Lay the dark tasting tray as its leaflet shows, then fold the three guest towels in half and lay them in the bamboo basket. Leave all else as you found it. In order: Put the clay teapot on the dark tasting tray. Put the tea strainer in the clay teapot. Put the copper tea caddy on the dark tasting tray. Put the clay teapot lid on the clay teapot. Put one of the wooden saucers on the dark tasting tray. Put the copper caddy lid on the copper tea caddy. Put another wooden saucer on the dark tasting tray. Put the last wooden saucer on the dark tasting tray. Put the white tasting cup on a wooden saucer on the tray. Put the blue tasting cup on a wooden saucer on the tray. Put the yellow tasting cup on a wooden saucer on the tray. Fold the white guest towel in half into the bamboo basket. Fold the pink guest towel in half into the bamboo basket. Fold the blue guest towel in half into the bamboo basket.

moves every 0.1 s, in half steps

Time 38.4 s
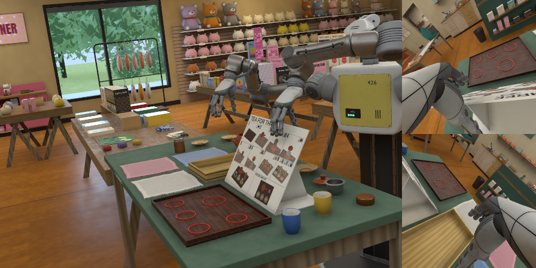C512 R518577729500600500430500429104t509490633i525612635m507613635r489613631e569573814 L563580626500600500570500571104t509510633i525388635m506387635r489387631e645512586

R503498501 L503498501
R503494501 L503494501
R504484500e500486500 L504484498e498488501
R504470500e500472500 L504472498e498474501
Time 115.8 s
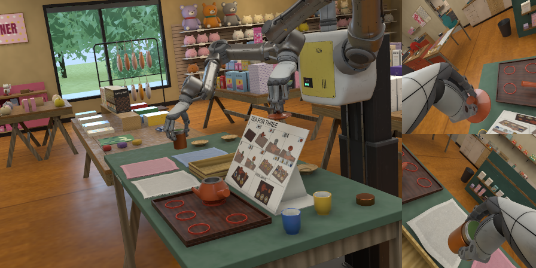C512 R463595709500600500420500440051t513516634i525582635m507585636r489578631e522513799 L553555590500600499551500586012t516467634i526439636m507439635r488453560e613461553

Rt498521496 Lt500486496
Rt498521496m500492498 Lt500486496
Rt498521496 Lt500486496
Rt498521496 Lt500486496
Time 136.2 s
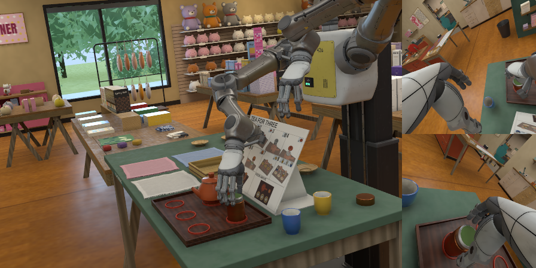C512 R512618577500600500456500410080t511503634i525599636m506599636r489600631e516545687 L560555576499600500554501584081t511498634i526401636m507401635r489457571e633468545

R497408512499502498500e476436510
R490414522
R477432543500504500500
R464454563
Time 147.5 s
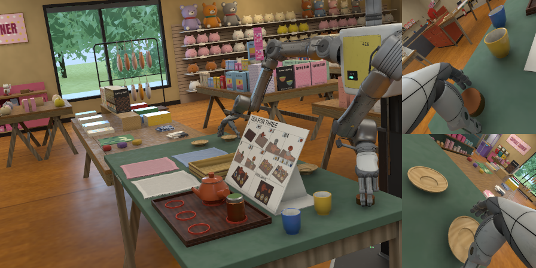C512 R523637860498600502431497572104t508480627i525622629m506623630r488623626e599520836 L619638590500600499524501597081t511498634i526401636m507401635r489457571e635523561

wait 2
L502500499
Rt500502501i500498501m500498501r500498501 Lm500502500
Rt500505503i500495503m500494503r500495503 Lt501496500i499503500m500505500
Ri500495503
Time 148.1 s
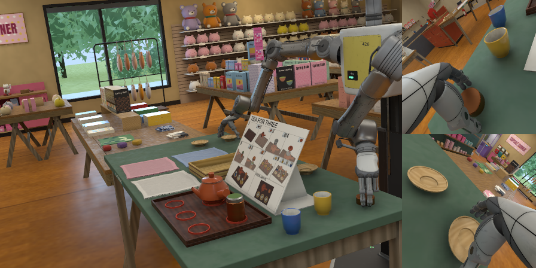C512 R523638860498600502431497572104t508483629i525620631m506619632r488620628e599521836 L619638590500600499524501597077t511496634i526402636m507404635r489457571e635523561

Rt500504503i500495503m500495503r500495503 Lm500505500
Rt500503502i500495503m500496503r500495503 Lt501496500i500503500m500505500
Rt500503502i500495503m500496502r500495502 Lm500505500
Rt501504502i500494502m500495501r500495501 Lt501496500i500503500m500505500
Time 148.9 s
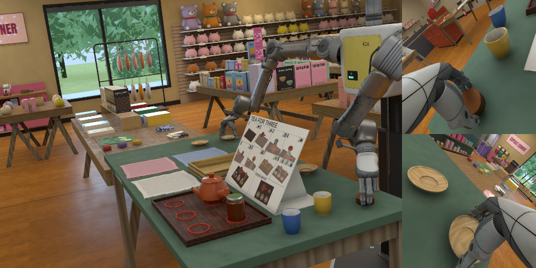C512 R523638860498600502431497572098t509492634i525606636m506607635r489607631e599521836 L619638590500600499524501597059t512487634i525409636m507415635r489457571e635523561

Ri500497499m500496499r500494500 Lt501496500m500505500
Ri500495500m500495500r500494500 Lt500501500i500504500m500500499
Ri500494500m500495500r500495500 Lt500501500i500504500
Ri500494500m500494500r500494500 Li500505500
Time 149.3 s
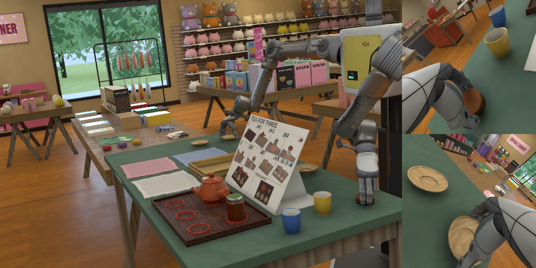C512 R523638860498600502431497572097t509489633i525601635m506602635r489600631e599521836 L619638590500600499524501597057t512488634i525413636m507416635r489457571e635523561

Ri500495500m500495500r500494500 Li500505499
Rt500502500i500499500m501500500 Li500505500m500499501
Rt500509502i500497500m501500500 Li500505500
Rt500517504i500494501m500498500 Lt500493500i500502500m500502500r500500499
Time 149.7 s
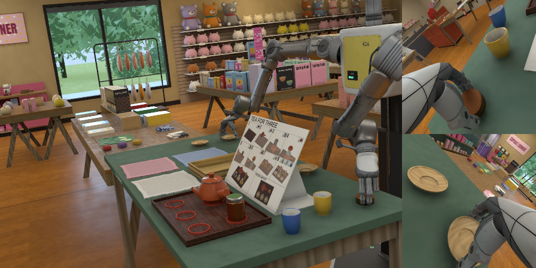C512 R523638860498600502431497572094t509489632i525599635m507600635r489596631e599521836 L619638590500600499524501597056t512489634i525418636m507415635r489457571e635523561

Rt500520504i499490501m500495500r500497500 Lt501485499i500504499m500506499r500500497
Rt500518504 Lt501479498i499507499m500508498
Rt500519504i499487500m500493500 Lt501483497i499509498r500500497
Rt500519504 Lt501482497i499512498m500509498r500500497
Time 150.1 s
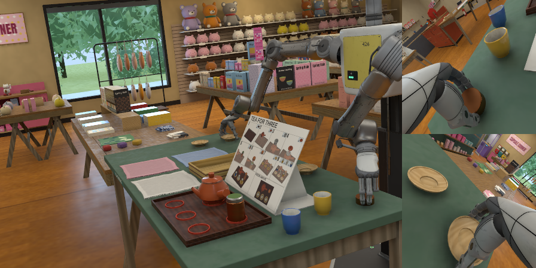C512 R523637860498600502431497572090t509491633i525597635m507597635r489596631e599521836 L619638590500600499524501597052t513485634i526417635m507416635r489457568e635523561

Rt500520504 Lt501483498r500500497
Rt499516503r500497500 Lt501482498r500500497
R504496498t499516503r500497500 L502496499t501482497r500499497
R504480498t499516503 L502484499t501481497r500499497
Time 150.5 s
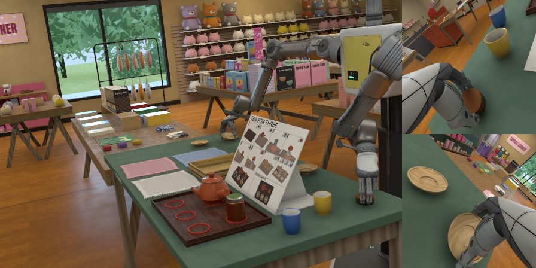C512 R523637860498600502431497572083t509495634i525595635m507593635r489591631e599520836 L619638590500600499524501597051t513485634i526418635m507417635r489456564e635523561

R502460499t498515503r500499500 L502470499t501481497r500499497
R502440499t500514501i500493500m500498500r500497500 L502458499t501481497
R503426497t499508499i500495500m500496500 L504448498t501481497r500499498
R501424487500496500500t498483496i501499500m500499500r500499500 L504446498t501481497
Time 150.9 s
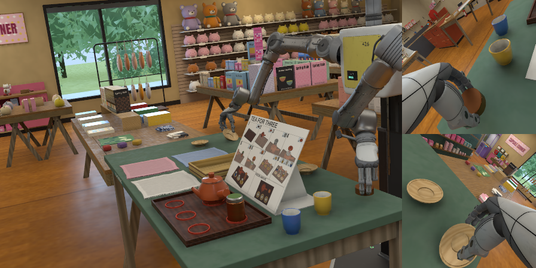C512 R522624859498600502431497572058t512513637i524584635m507590635r489588631e602511837 L619628590500600499524501597051t513485634i526418635m507417635r489455561e637516560

R502452488t498484497i500497500m500497500r500497500 L502466499t501481497r500498499
Rt499490497i500495500m500495500r500495500 L502488499500498500500t501481497
Rt500500499i500495500 Lt501481497
Rt501503500i500495500m500495500r500495500 Lt501482497
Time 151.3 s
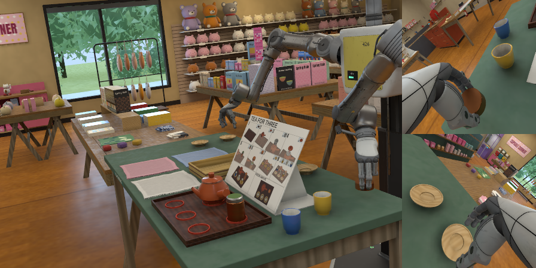C512 R522620858498600502430497571066t510500634i525579635m507586635r489584631e604507837 L619625590500600499523501597051t513485634i526418635m507417635r489453560e638513559

Rt501505500i500495500m500495500r500495500 Lt501482497
R504496498i500495500m500495500r500495500 Lt501481497
Rt501504500i500495500m500495500r500495500 Lt501481498
Rt501505500i500495500m500495500r500495500 Lt501481498
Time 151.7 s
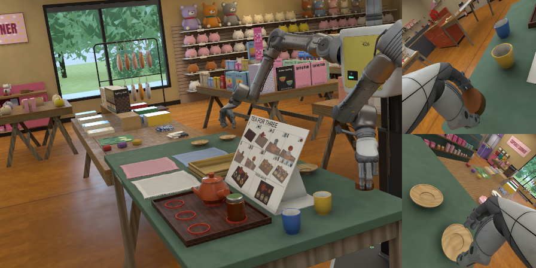C512 R522620858498600502430497571055t511505634i525573635m507580635r489577631e604507837 L619625590500600499523501597051t513485634i526418635m507417635r489453560e638513559

Rt501506500i500495500m500495500r500495500 Lt501481498
Rt501506500i500495500m500495500r500495500 Lt501481497
Rt501507500i500495500m500495500r500495500 Lt501481497
Rt501508500i500495500m500495500r500495500 Lt501481497
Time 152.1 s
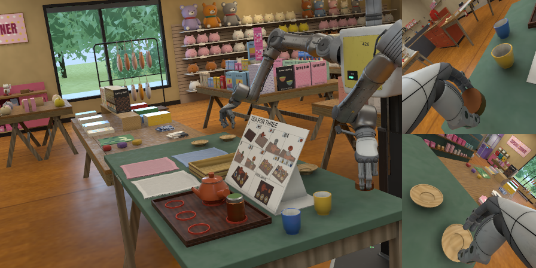C512 R522620858498600502430497571043t512512634i525568636m507574635r489572631e604507837 L619625590500600499523501597051t513485634i526418635m507417635r489453560e638513559

Rt501508500i500495500m500495500r500495500 Lt501481497
Rt501507500i500495500m500495500r500495500 Lt501481497
Rt501507500i500495500m500495500r500495500 Lt501481497
Rt501506500i500494500m500495500r500495500 Lt501481497
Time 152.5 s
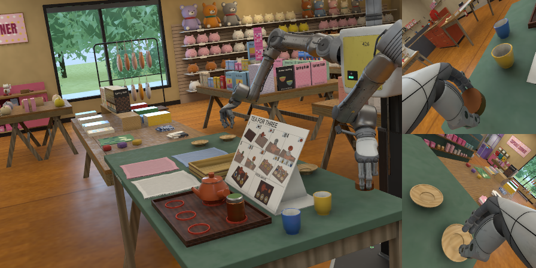C512 R522620858498600502430497571026t514522634i525561636m507567635r489565631e604507837 L619625590500600499523501597051t513485634i526418635m507417635r489453560e638513559

Rt501506500i500494500m500495500r500495500 Lt501481497
Rt501506500i500495500m500495500r500495500 Lt501481497
Rt501506501m500495500r500495500 Lt501481497
Rt501506501m500495500r500495500 Lt501481497
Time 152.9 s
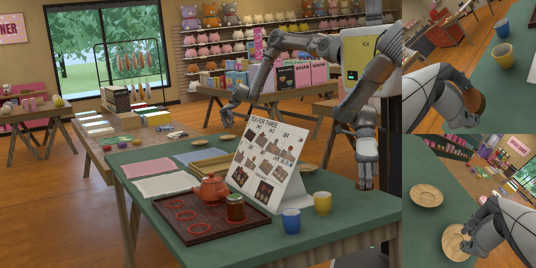C512 R522620858498600502430497571013t515529634i525555636m507561636r489559631e604507837 L619625590500600499523501597051t513485634i526418635m507417635r489453560e638513559

Rt501506500m500495500r500496500 Lt501481497
Rt501508500m500495500 Lt501481497
Rt501508500i500501500m500499500r500501500 Lt501481497
Rt500502500i501513501m500508500r500509500 L502492499t501481497
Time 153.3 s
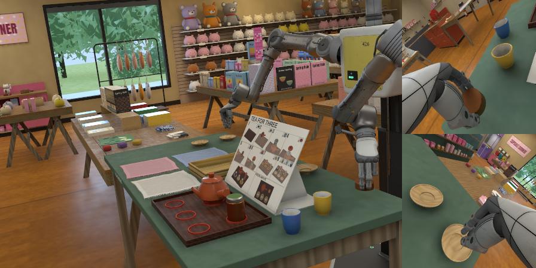C512 R522620858498600502430497571002t516537635i525555636m507557636r489556631e604507837 L619625590500600499523501597051t513485634i526418635m507417635r489453560e638513559

R503500501t499496500i500512500m500513500r500512500 L502480499t501481497
Rt499491500i500517501m500514500r500515500 L502466499t501481497
R503502501t498490499i500512499m500512500r500513500 L501458502t501481497
R503502501t498489499i500512499m500511500r500511500 L500454500t501481497
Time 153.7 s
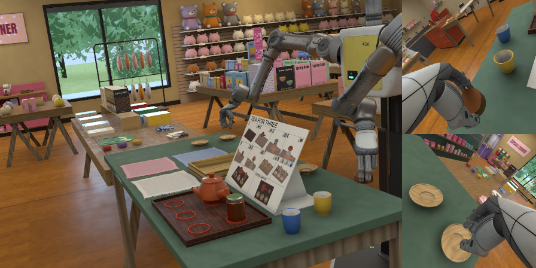C512 R522621859498600502430497571029t515528634i525574636m507573635r489574631e604508837 L619617590500600499524501597051t513485634i526418635m507417635r489453560e640508559

R503502501t498489500i500510499m500511500r500511500 L500454500t501481497
R500502500t498489500i500511500m500511500r500511500 L500452500t501481497
R500502500t498489500i500511500m500511500r500512500 L501452502502502499500t501481497
R501502502t498489500i500511500m500511500r500511500 L500452500502504499500t501481497
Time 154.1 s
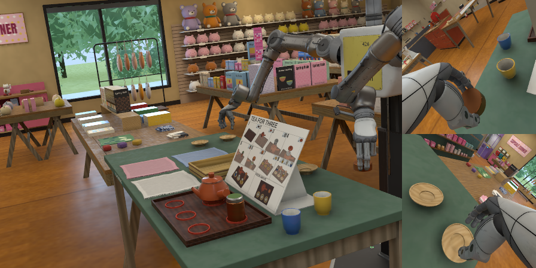C512 R522622859498600502429497571056t513515634i525587635m507587636r489588631e603509837 L618607590500600500524500597051t513485634i526418635m507417635r489453560e645499558

R503500503500502500500t498489500i500511500m500511500r500511500 L500454500500506500500t501481497
R503500501t498489500i500511500m500511500r500511500 L498454501500506500500t501481497e520456500
R501502502t498489500i500511500m500511500r500511500 L498452501500508500500t501481497
R501502502t498489500i500511500m500511500r500511500 L498452501500510500500t501481497i498511498
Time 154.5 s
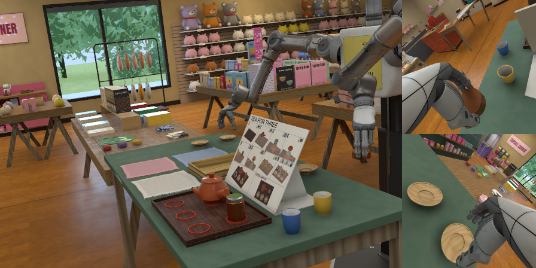C512 R522623859498600502430498571081t511503634i525600636m507600636r489600631e603509837 L618598591500600500529500596051t513485634i526418635m507417635r489453560e650490558

R503502501t498489499m500511499r500510500 L497452499500510500500t501481497
R503502501t498489498i500510499m500511499r500511499 L497454499500510500500t501481497
R503502501t499490496i500510497m500511497r500511497 L496454500500510500500t501481497
R501502502i500508497 L494454501500510500500t501481497
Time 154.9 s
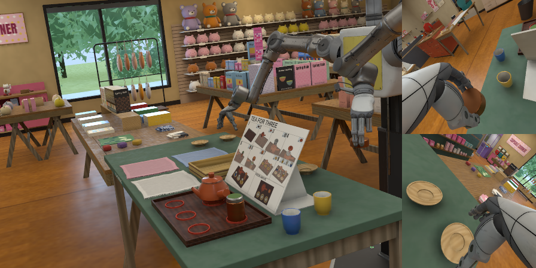C512 R522624860498600502430498571104t509488632i525614634m507615634r489616630e602510837 L616587591500600500537500593051t513485634i525418635m507417635r489453560e658483557

R501502502 L492454501500510500500t501481497
R503502501i500506497 L491454499501508502500t501481497e532468504
R503502501 L491452499501508502500t501481498
R501502502 L491454499502508499500t501481498
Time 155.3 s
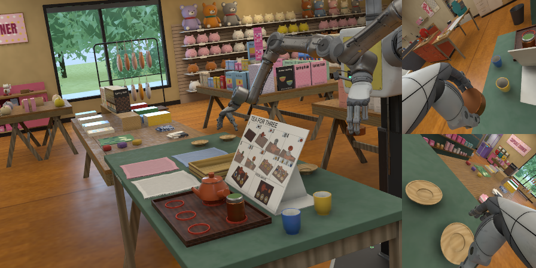C512 R521625861498600502430498571104t508485630i525614634m507618633r489618629e602511837 L614577591499600500543500590051t513485634i525418635m507417635r489453560e665477558

R501502502 L491454499500506500500t501481497
R503502501500502500500 L488454498500506500500t501481497
R503502501 L488454498500506500500t501481497
R501502502 L491454499500508500500t501481497
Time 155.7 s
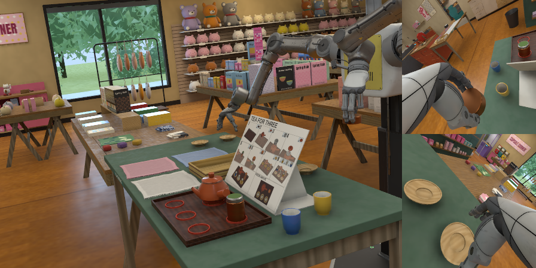C512 R521626861499600502431498572104t508485630i525615634m507618633r489618629e602512837 L611567591500600500547500588051t513485634i525418635m507417635r489453560e672473558

R501502502 L491454499500508500500t501481497
R503502501 L490454498500506500500t501481497
R503502501 L490456498500506500500t501481497
L491462499500506500500t501481497e517486504
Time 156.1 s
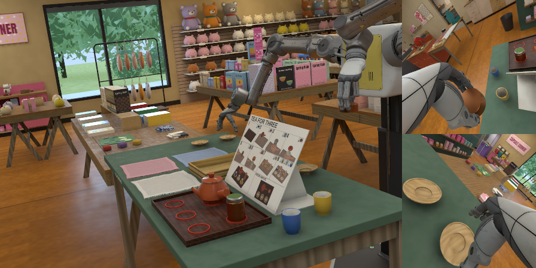C512 R521627862499600502431498572104t508485630i525615634m507618633r489618629e601513837 L608558591500600500552500585051t513485634i525418635m507417635r489453560e678470559

R502500499 L494472501501504502500t501481497e511488506
L497484499t501481498
R502498499 Lt501481498
L504498498t501481497
Lt501481497
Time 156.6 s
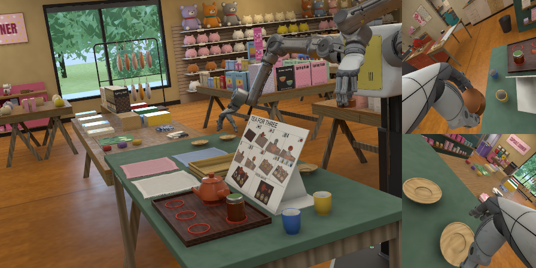C512 R521627862499600502431498572104t508485630i525615634m507618633r489618629e601514837 L607555591499600500553500585051t513485634i525418635m507417635r489453560e680469559

Lt501481497
Lt501481497
Lt501481497
L504500498t501481497
Lt501481497
Lt501481497
Lt501481498
Lt501481498
Lt501481497
R502504499 Lt501481497
R504512498 Lt501481497
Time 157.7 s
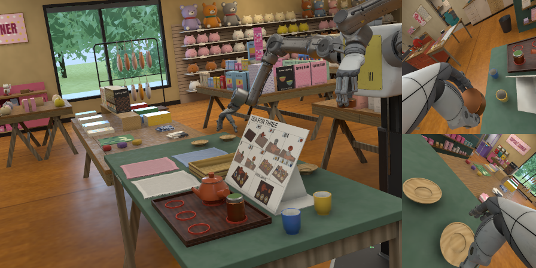C512 R521628862499600502431498572104t508485630i525615634m507618633r489618629e601514837 L608555591499600500553500585051t513485634i525418635m507417635r489453560e680469559

R504520498 Lt501481497
R502522499500500500500 Lt500481497
R502524499 Lt500481497
R502522499 Lt500481497
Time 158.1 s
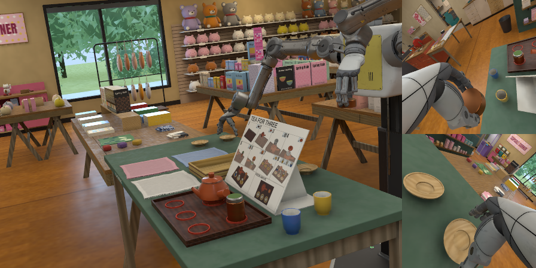C512 R521633862499600502431498572104t508485630i525615634m507618633r489618629e600518837 L608555591499600500553500585051t513485634i525418635m507417635r489453560e680469559

R502516499 Lt500481497
R501510497 Lt500481497
R502502499 Lt500481498
Lt500481498m500507499
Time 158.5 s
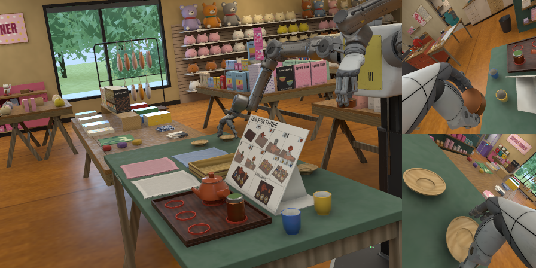C512 R521636862499600501431498572104t508485630i525615634m507618633r489618629e599521836 L608555591499600500553500585051t513485634i525418635m507417635r489453560e680469559

Lt500481497
Lt500481497
Rt500501501i500496501m500498501r500498501 Lt500481497
Rt500504503i500493502m500495503r500495503 Lt500481497
